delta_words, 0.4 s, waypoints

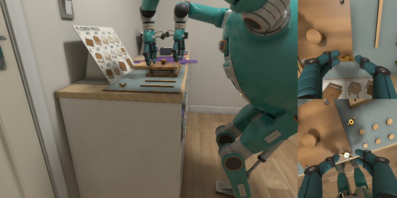R 153 127 1014, -6 100 5, 50 -2 87, 39, tips 0 -28 146, 12 27 147, -12 28 147. L 1 129 915, 1 100 1, -36 1 -93, 39, tips 0 29 146, 12 -28 146, -12 -27 147. Base. Camera 1016, -1 34 94, 100 4 0

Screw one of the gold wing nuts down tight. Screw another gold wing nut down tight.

R right 2 near 2 tipnear 3 ccw 5 tipright 3 close 1t500500500i500500500m500500500 L right 1 away 2 ccw 15 close 1t500500500i500500500m500500500 B500500500
